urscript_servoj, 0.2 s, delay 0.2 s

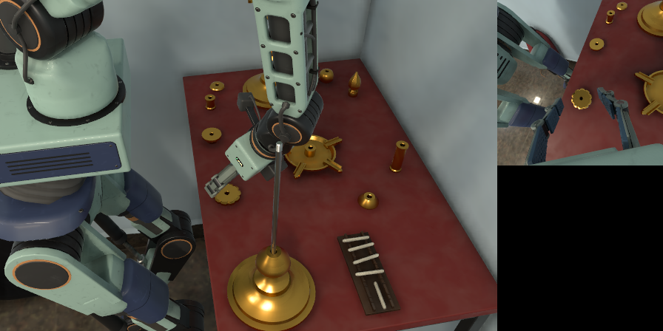R joints 40 48 18 130 5 31 -153, 266 -12 787, -29 43 -85, 84 55 -1, 80. Torso joints 374. Base. Camera 193 -650 1466, 12 69 -71, 99 -17 0
servoj([0.6900, 0.8419, 0.3083, 2.2615, 0.0954, 0.5378, -2.6691])
rq_move(108)
set_torso([0.374])
set_base([0.000, 0.000, 0.0000])

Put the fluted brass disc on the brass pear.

servoj([0.6771, 0.8966, 0.3038, 2.2432, 0.0413, 0.4914, -2.6594])
